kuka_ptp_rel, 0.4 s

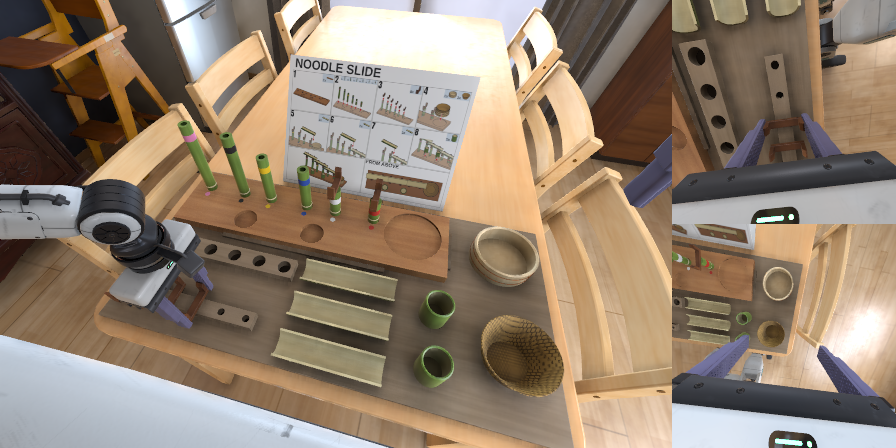R joints 129 56 -104 104 115 -103 48, 409 -285 1074, 0 0 -100, 0 -100 0, 128. L joints 92 78 -122 129 70 -67 -36, 301 329 750, 0 0 -100, -100 1 0, 65. Torso joints 317. Base. Head 14 52. Camera 143 18 1279, 60 15 -79, 24 -97 0

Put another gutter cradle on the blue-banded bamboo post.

L: PTP_REL {A1 2.65, A2 1.62, A3 2.48, A4 1.75, A5 3.42, A6 -3.98, A7 -1.27}
L: GRIP(55.0)
